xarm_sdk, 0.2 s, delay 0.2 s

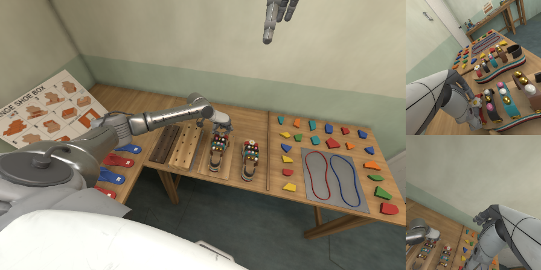R 545 70 623, 0 0 -100, 100 0 0, 104, tips 9 -10 133, 25 112 135, 7 113 135, -11 113 131. L 668 170 70, 3 -6 -100, -45 89 -6, 11, tips 16 -31 122, 18 -68 123, 7 -48 68, -11 -46 60. Base. Head 24 52. Camera 126 33 762, 56 25 -79, 41 -91 0
right.set_servo_cartesian([545.4, 70.0, 622.5, -179.9, 0.2, 90.0])
right.set_gripper_position(850)
right.move_thumb(8.8, -10.0, 133.1)
right.move_index(24.9, 112.2, 134.9)
right.move_middle(6.5, 112.7, 135.3)
right.move_ring(-11.4, 113.1, 131.3)
left.set_servo_cartesian([667.9, 170.3, 70.3, -176.3, 0.2, -153.0])
left.set_gripper_position(91)
left.move_thumb(16.4, -30.8, 122.0)
left.move_index(18.2, -67.8, 123.4)
left.move_middle(6.9, -48.3, 67.6)
left.move_ring(-10.8, -46.4, 59.9)
base.move(0.0, 0.0, 0.0)
head.move(24.2, 51.7)

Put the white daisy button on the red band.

right.set_servo_cartesian([545.5, 69.8, 622.6, -179.8, 0.1, 90.0])
left.set_servo_cartesian([667.5, 169.8, 69.6, -176.8, 0.1, -153.5])
left.set_gripper_position(104)
left.move_thumb(16.4, -30.2, 121.4)
left.move_index(18.2, -68.8, 123.3)
left.move_middle(7.0, -48.2, 67.3)
left.move_ring(-10.8, -46.5, 59.3)
